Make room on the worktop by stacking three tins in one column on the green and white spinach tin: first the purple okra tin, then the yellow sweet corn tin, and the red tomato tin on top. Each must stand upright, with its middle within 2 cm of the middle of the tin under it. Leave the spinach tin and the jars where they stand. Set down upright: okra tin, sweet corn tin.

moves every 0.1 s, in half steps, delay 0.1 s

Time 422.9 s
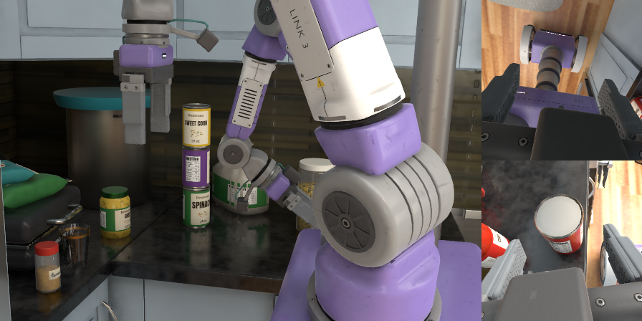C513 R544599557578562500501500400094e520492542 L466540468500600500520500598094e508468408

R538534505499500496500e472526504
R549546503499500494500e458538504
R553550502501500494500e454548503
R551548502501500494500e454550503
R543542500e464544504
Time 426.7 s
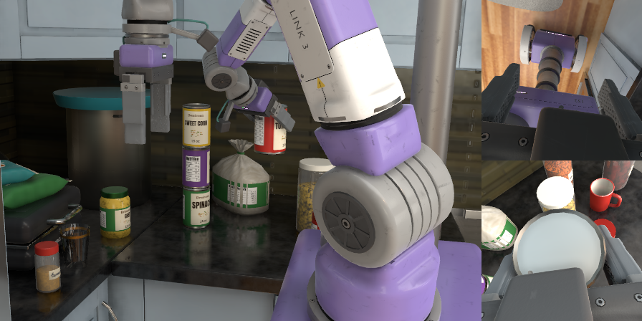C513 R518551600552558563578500437078e530472519 L466540468500600500520500598094e508468408

R430440560500464500500
R428442561500466500500
R428444561500468500500
R428450559500470500500
R436456555502474500500
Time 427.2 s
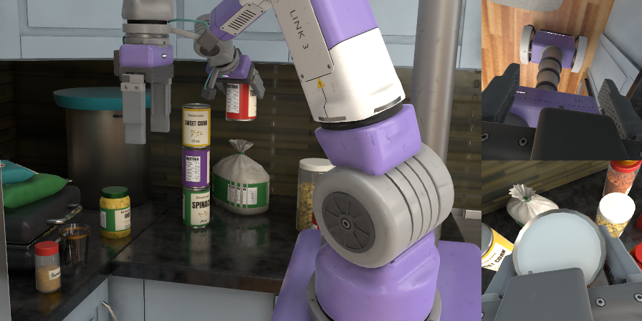C513 R499535617529558576594499465078e529474522 L466540468500600500520500598094e508468408

R446466547502480500500
R458474537500484502500
R472484524500490502500
R485490513502494500500
R493494504
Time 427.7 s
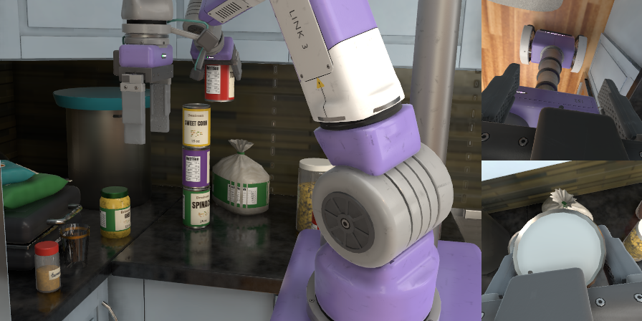C513 R487528628517558580598500480078e524477525 L466540468500600500520500598094e508468408

hold
hold
hold
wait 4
R492494506500496500500
R481490518500494500500
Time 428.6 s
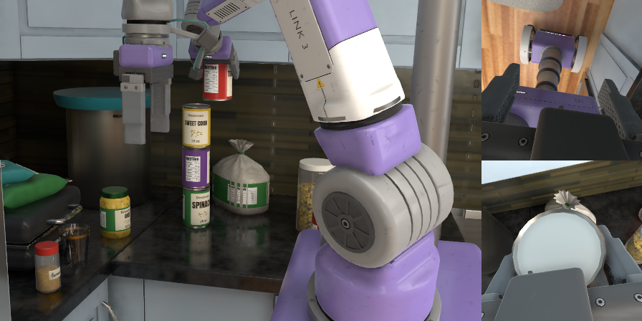C513 R486528628516557581598500480078e524478525 L466540468500600500520500598094e508468408

R465486535500490500500
R452486548500488500500
R451496552500490500500
R457506550500492500500
R469518542
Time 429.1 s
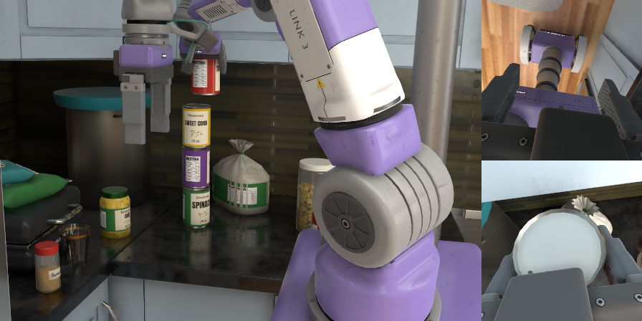C513 R475526640509558581599500489078e515489534 L466540468500600500520500598094e508468408

R482524533
R489526520
R493522511
R497516503
R500510500
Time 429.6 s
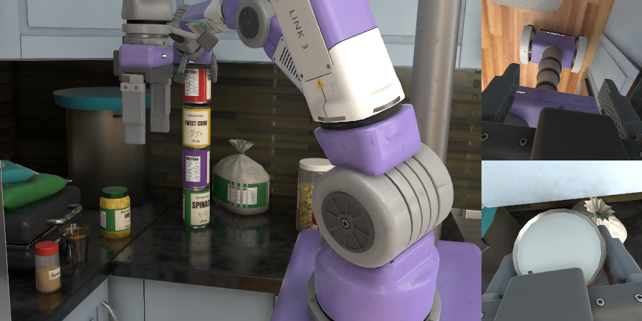C513 R471533647508557581600500490078e511497539 L466540468500600500520500598094e508468408

hold
hold
hold
R502502500500500500517
hold
hold
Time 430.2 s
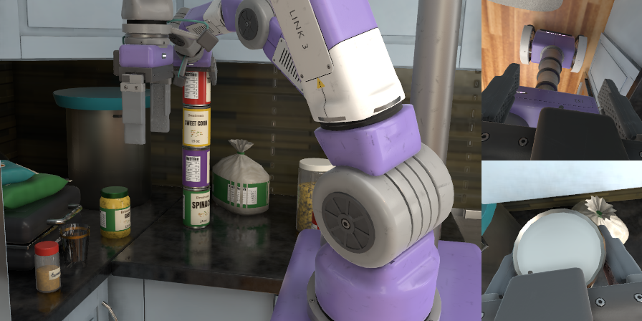C513 R471534647508557582600500490078e511496539 L466540468500600500520500598094e508468408

hold
hold
hold
R499496494
R497492485
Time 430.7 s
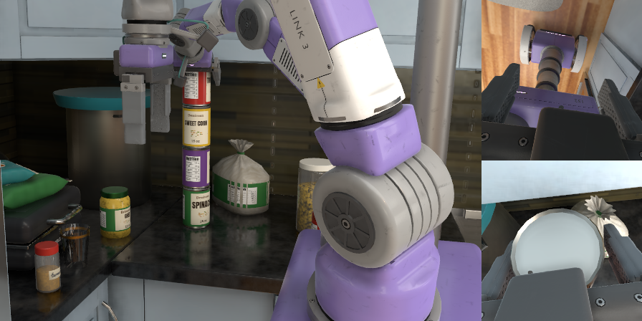C513 R472534646508557582600500490094e511496538 L466540468500600500520500598094e508468408

R497480470
R495468452
R493462433
R493466416
R494472412
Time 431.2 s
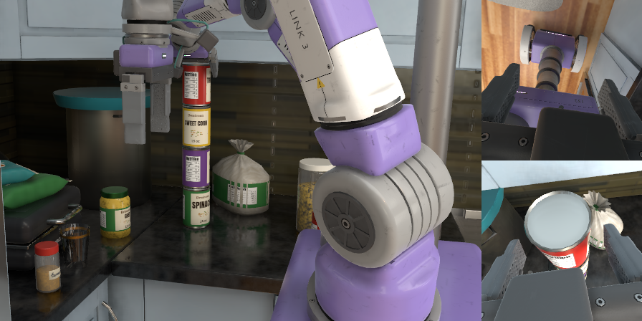C513 R470526631508557582600500491094e515484528 L466540468500600500520500598094e508468408

R493478418
R494484429
R495488443
R495492460
R496494474
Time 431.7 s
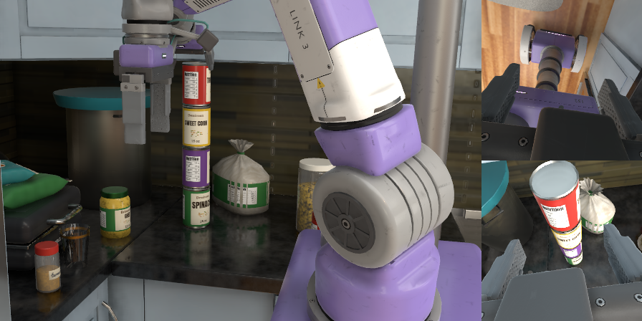C513 R468521613508557582600500490094e521476519 L466540468500600500520500598094e508468408

R497498485
hold
hold
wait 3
R498500501
hold
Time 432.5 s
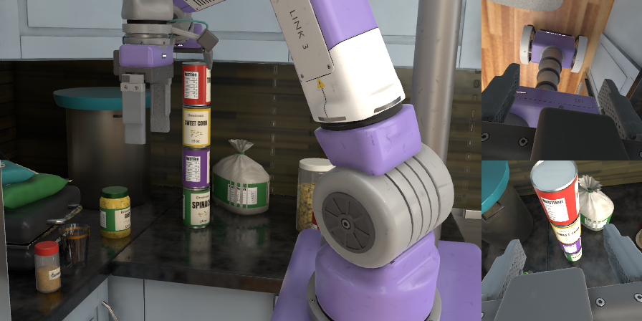C513 R468521612508557582600500490094e521476518 L466540468500600500520500598094e508468408

hold
hold
hold
hold
hold
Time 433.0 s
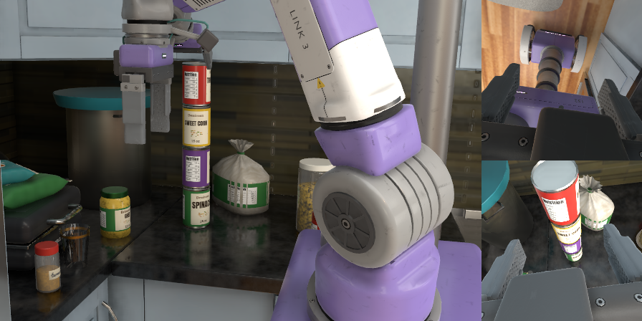C513 R468521612508557582600500490094e521476518 L466540468500600500520500598094e508468408

hold
hold
hold
hold
hold
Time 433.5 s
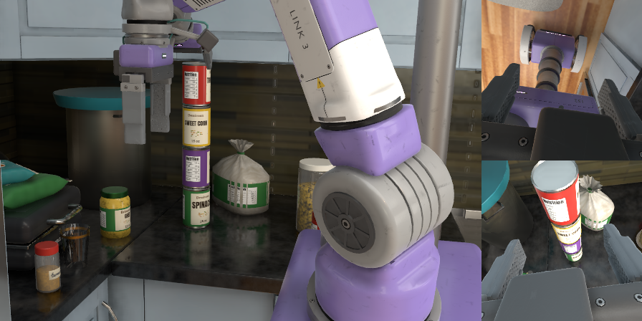C513 R468521612508557582600500490094e521476518 L466540468500600500520500598094e508468408

done
